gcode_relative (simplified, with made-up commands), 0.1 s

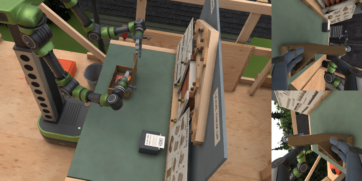R 579 -163 238, 21 82 -53, 2 -54 -84, 72, tips 0 -44 146, 12 43 147, -12 47 146. L 593 68 238, 11 -85 -52, -8 -53 84, 71, tips 0 44 146, 12 -43 146, -12 -46 146. Base. Camera 703 -1162 1472, -5 60 -80, 98 16 6

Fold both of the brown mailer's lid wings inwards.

T1 G91 G1 X-0.8 Y1.8 Z0.4 A2.9 B0.2 C-2.1 S68.7
T1 M100 (thumb) 0.0 0.7 -1.0
T1 M100 (middle) 0.0 -1.3 0.4
T2 G91 G1 X-1.3 Y-2.0 Z0.0 A-2.5 B0.5 C2.1 S69.5
